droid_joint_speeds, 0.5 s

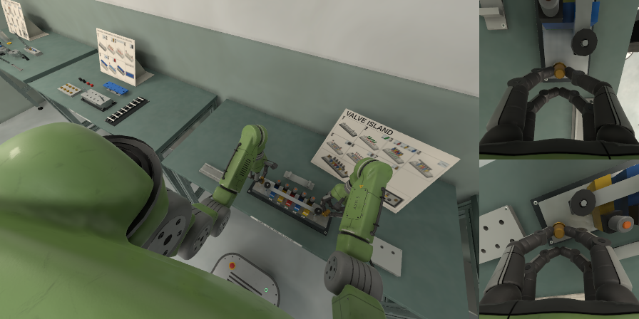R joints -4 4 42 60 121 152 49, 500 -155 70, -16 5 -99, 30 95 0, 12, tips 19 -13 146, 18 14 147, -18 6 144, -18 -5 143. L joints 2 12 4 100 123 158 112, 483 170 69, -1 -17 -99, -100 5 0, 12, tips 19 14 146, 18 -14 147, -18 -5 144, -18 6 143. Torso joints 798. Base. Camera 95 37 784, 49 30 -82, 52 -86 0

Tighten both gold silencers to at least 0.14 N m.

[0.18, -0.07, -0.54, 0.86, 0.25, -0.03, 2.05, 1.00, 0.000, 0.000, 0.000, 0.000, 0.000, 0.000, 0.000, 0.000, 0.000, 0.000, 0.000, 0.000, -0.15, -0.01, 0.58, -0.78, -0.38, 0.21, -2.03, 1.00, 0.000, 0.000, 0.000, 0.000, 0.000, 0.000, 0.000, 0.000, 0.000, 0.000, 0.000, 0.000, 0.000, 0.000, 0.000, 0.000]
